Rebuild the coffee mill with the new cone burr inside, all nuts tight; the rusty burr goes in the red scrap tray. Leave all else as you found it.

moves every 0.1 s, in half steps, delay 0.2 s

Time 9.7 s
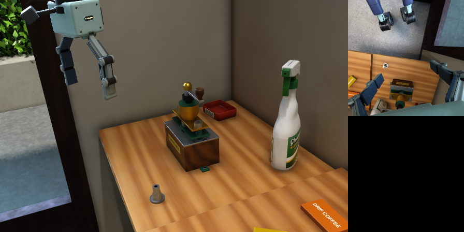C526 R452561416500600501429500570138e396456358

hold
R496486501500498500500
R489466506500492500500
R473448514500486500500
R452440523500484500500
R447450523498484501500
R458466520498486501500
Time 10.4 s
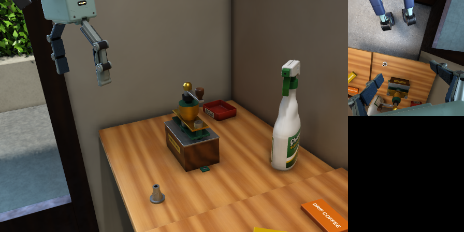C526 R447553418500600501424500565138e393455356

R476484511498492501500
R488492504
hold
hold
B501500498
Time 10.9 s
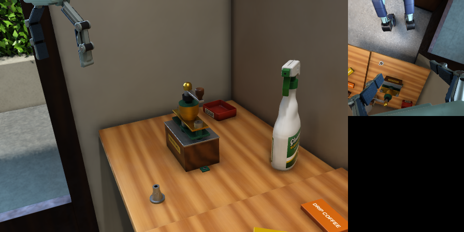C526 R439546422500600500419500559138e389454354

B509503489
B523508473
B537512455
B548515442
B552516437
B552515438
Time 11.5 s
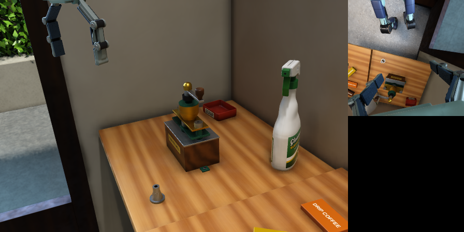C526 R450546424500600500424500565138e395454361

B546514444
B537511455
B523507471
R499498498
hold
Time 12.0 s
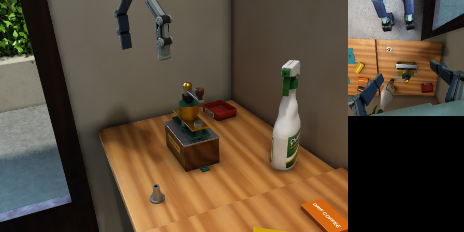C526 R483547428499600500440500580138e415454377

hold
hold
hold
hold
R509500505500528500460
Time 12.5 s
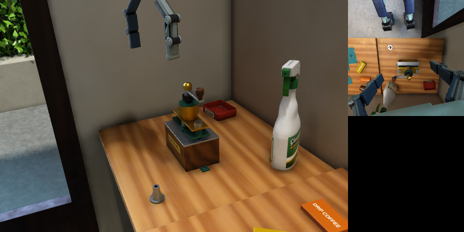C526 R486546427500600500441500581138e417454378

R519502511500560500460
R521504514500584500460
R521504514500598500460
R521504514499606498460
R523506513499608498460
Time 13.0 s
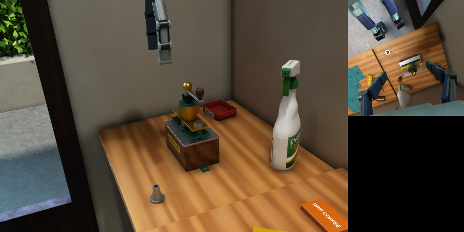C526 R490547429499600500486500599114e420455381

R521506514499608498460
R521504511500608497460
R520506512500608497471
R520506512502608499500
R521508514500606500500
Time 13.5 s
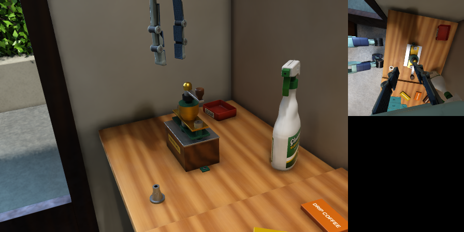C526 R496548433500600500577500564041e424457386

R521510511499608498500
R519512511499606498500
R517512509500606497500
R516514510500606497500
R513518510500602500500
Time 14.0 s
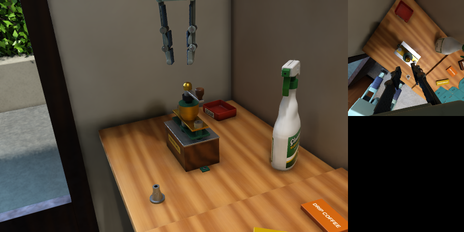C526 R501551436500600500595500468034e427461393

R509524505500574500500
R506528501500544500500e495510527
R501528502499518498500e493508523
R500528503499504498500e497506512
R499522498e501502504
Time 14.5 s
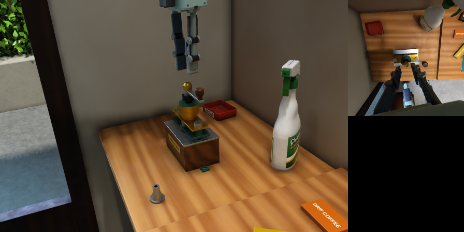C526 R504557438499600500553500415034e428464400

R500512497e501502502
R500506500
hold
R500502500
hold
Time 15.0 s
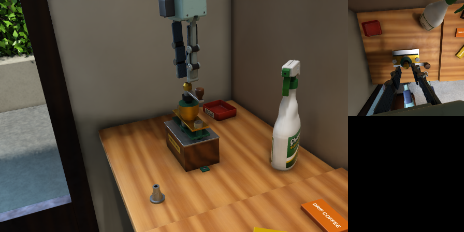C526 R504561438500600500553500415034e428465402

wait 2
R500502500
R499506498
R499510498
R500510500
R500510500
R500508500
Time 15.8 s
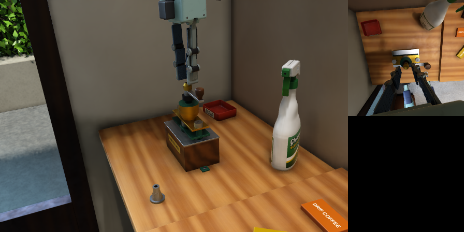C526 R504562438500600500553500415034e428465402

R500508500
R500510500
R502510499
R502510499
R500510500
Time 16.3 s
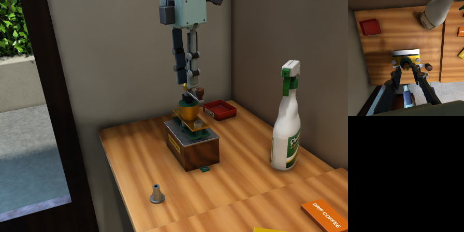C526 R503565438500600499553500415034e429466403

R498510501
R499508498
R500500500
hold
R500500500
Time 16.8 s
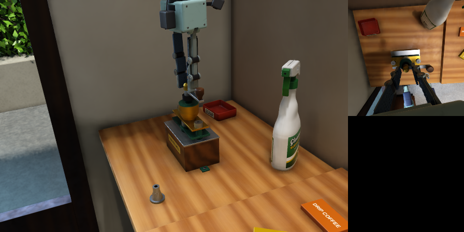C526 R504567438500600500553500415034e429466404

hold
hold
hold
R499498498
R499494498
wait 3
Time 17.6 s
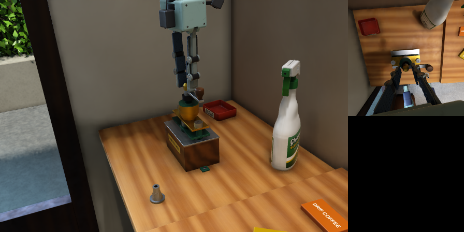C526 R503566437500600500553500415034e429466403

R500500500500500500475
hold
hold
hold
R500500500
hold
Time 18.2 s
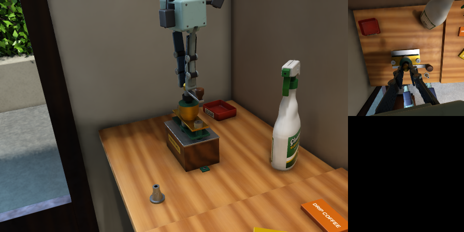C526 R503566437500600500553500415020e429466403

R500500500500478500500
R500500500501436502500
R500500500501404502500
R500500500501388502500
R500500503501384502500
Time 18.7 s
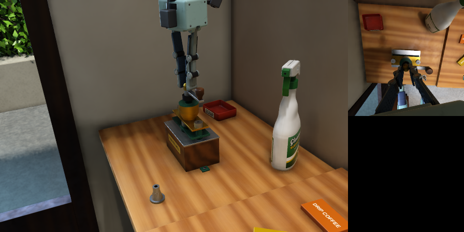C526 R503566437500600500570500428019e430466402

R500500503501384502500
R500500503501384502500
R498500501501382502500
R498500501500380503500
R498500501500382503500
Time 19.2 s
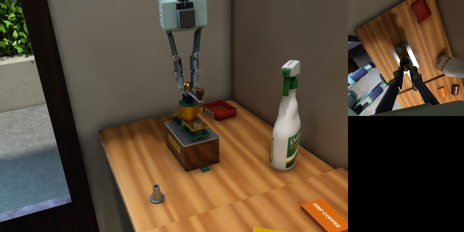C526 R504566437501600500596499528019e432464397

R498500501500382503500
R497500502500382503500
R497500502500382503500
R498500501500384503500
R498500501500384503500
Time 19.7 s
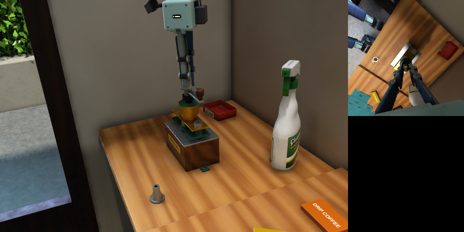C526 R504566437501600501517499599019e436464391

R497500500498382501500
R497500500498380501500
R497500500498382501500
R497500500500384500500
R497500500500382500500
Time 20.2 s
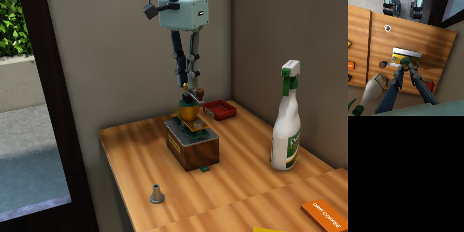C526 R504566438500600501419500558019e439465387

R499500498500380500500
R500500500500382500500
R500500500500384500500
R500500500500384500500
R500500500500382500500
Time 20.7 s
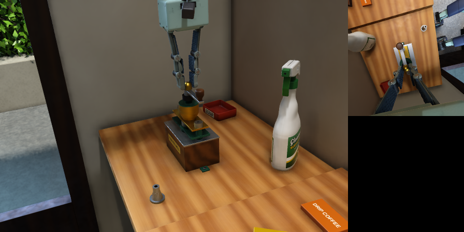C526 R504566438500600500412500453019e443465382

R501500502500382500500
R501500502501384502500
R501500502501382502500
R501500502501386502500
R502500503502392499500e525516473
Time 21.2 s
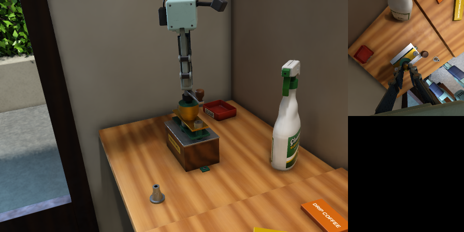C526 R503566437500600500502500400019e448467376

R502500503503420500500
R502500503503462500500
hold
hold
R500500500500500500500
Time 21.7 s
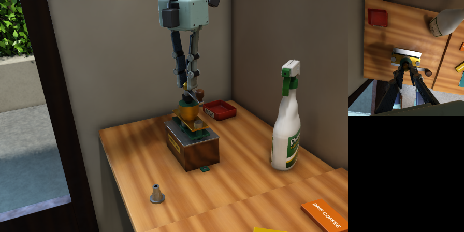C526 R504566437500600500573500432019e452470371

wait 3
R500500500500502500510
hold
R500500500500500500500
hold
R500500500500502500500
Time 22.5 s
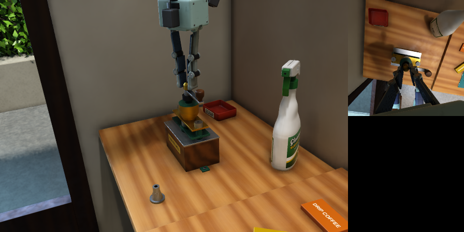C526 R504566437500600500574500432025e452470371

R501500502500534500500
R501500504500574500500
R500500503500600500500
R500500500500612500500
R500500500500618500500
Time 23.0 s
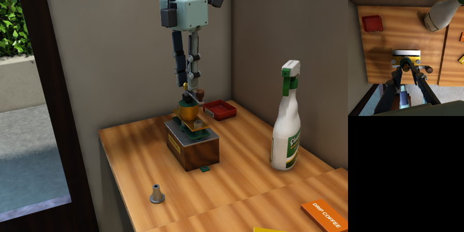C526 R504566437500600500553500415029e451470373

R500500500499618498500
R500500500499618498500
R500500500500618500500
R500500500500618500500
R500500500498618501500
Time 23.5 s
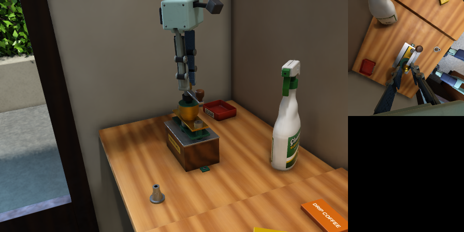C526 R504566438500600500450500413029e446467379

R500500500498618501500
R502500499499618498500
R500500500499616498500
R500500500500616500500
R500500500500618500500
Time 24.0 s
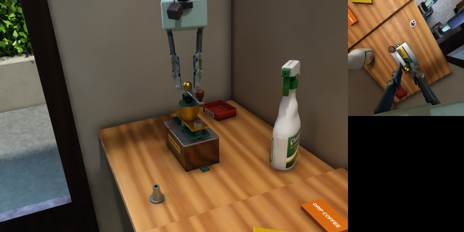C526 R504566438500600500400500508029e441465385

R500500500500618500500
R500500500500618500500
R500500500500616500500
R500500500500616500500
R500500500498618501500
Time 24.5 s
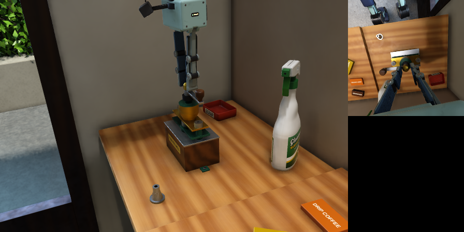C526 R504566438500600501463499593029e438465389

R500500500498618501500
R500500500499616498500
R499500498499616498500
R500500500500618500500
R500500500500618500500
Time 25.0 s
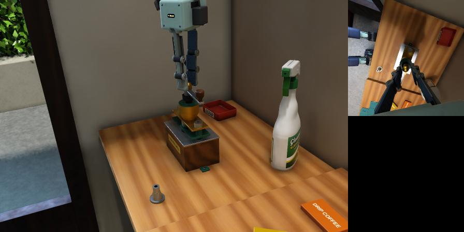C526 R504566438500600500566500575029e434465395

R500500500499618498500
R500500500499618498500e491502515
R500500500500616500500
R502500499500610500500
R500500500500600500500
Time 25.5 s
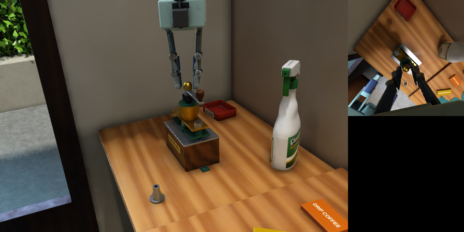C526 R504566438500600500596500473029e431465399

R500500500500566500500
hold
hold
hold
R500500500500500500480
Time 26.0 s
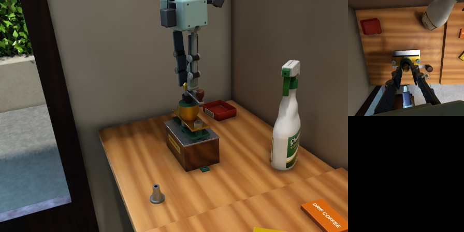C526 R504566437500600501555501416030e429466403

hold
hold
hold
hold
hold
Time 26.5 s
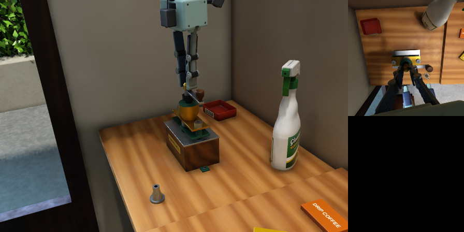C526 R504566438500600501555501416020e429466403

R500500500500484500500
R500500500500446500500
R500500500500412500500
R500500500500394500500
R500500500500386500500
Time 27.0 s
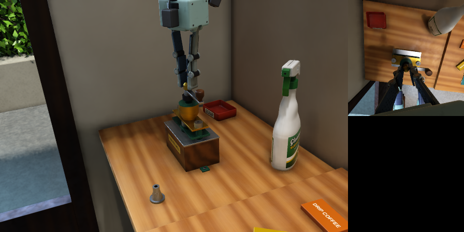C526 R504566438500600501575501434020e430466402

R500500500500382500500
R500500500500382500500
R500500500500380500500
R500500500500382500500
R502500499501382502500
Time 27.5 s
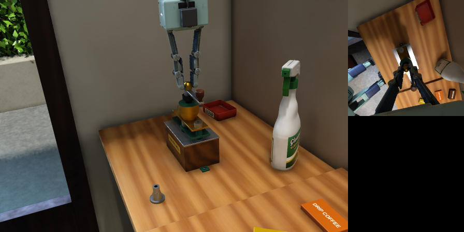C526 R504566438500600500594500535020e433465397

R502500499501384502500
R502500499500382500500
R500500500500382500500
R500500500500382500500
R500500500500382500500
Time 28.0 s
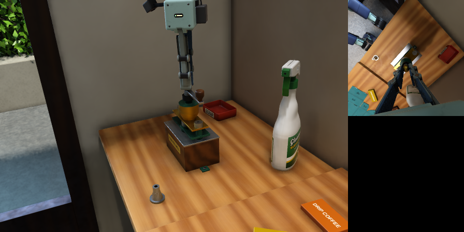C526 R504566437500600500509500600020e436464392

R500500500500382500500
R500500500500382500500
R500500500501382502500
R500500500501384502500
R500500500501382502500
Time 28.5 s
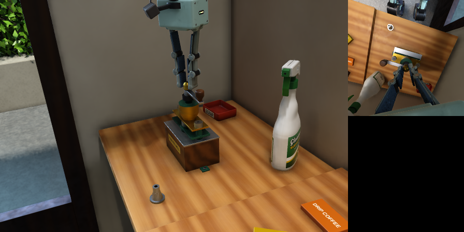C526 R504566437500600500415500552020e439464387

R500500500501382502500
R498500501501382502500
R498500501501382502500
R498500501498382501500
R498500501498380501500
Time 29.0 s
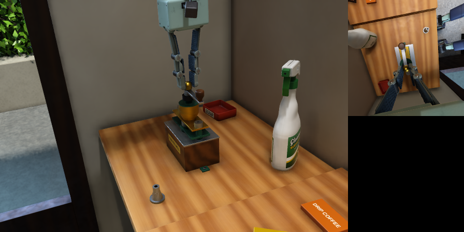C526 R504566437501600500415501447020e443465382

R497500500501384502500
R497500500501382502500
R497500500500382503500e525514473
R497500500500384503500
R497500500501394502500
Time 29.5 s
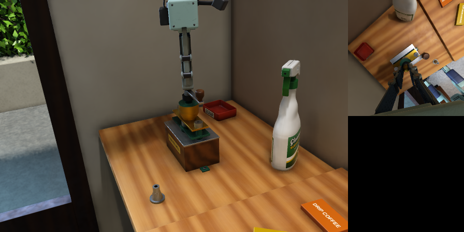C526 R504566437501600500511500401020e447467376

R497500500501416502500
R499500498500454500500
hold
hold
R499500498500502500510
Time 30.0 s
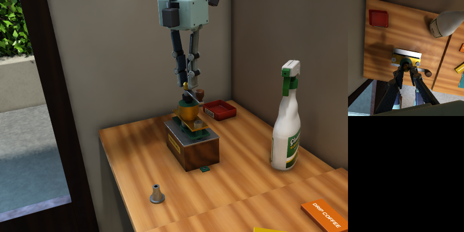C526 R504565437501600500574500433020e452470371

R499500498501502502509
hold
R500500500
R498500501500504500500
R500500500497534500500
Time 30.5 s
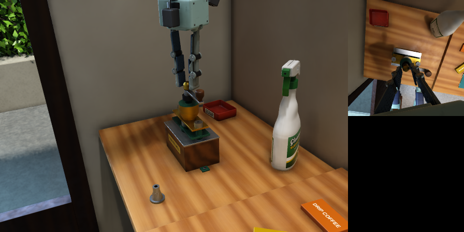C526 R504565437500600501574501432029e452470371

R500500500497572500500
R500500500500600500500
R500500500500610500500
R500500500500616500500
R500500500500618500500
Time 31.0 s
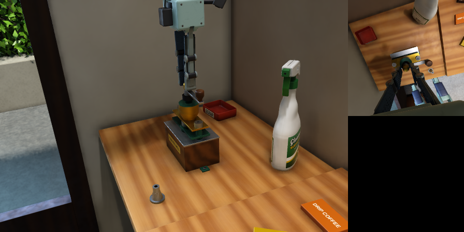C526 R504566437500600500525500403029e449468374

R500500500499618498500
R500500500497616500500
R500500500498616501500
R502500499500618500500
R500500500499618498500
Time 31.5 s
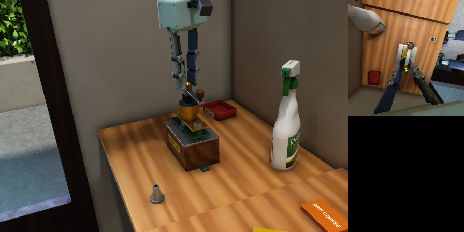C526 R504566437500600500424500434029e444466380

R498500501499620498500
R500500500500618500500
R500500500500616500500
R501500502500618500500e491498512
R501500502500618500500
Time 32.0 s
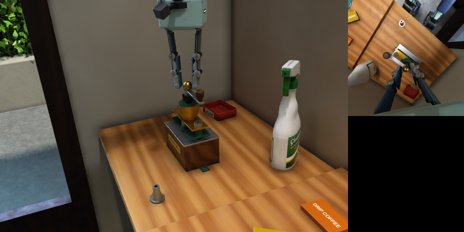C526 R504566437500600500408500539029e440465385

R502500499500616500500
R500500500499618498500
R498500501499618498500
R500500500500618500500
R500500500500620500500
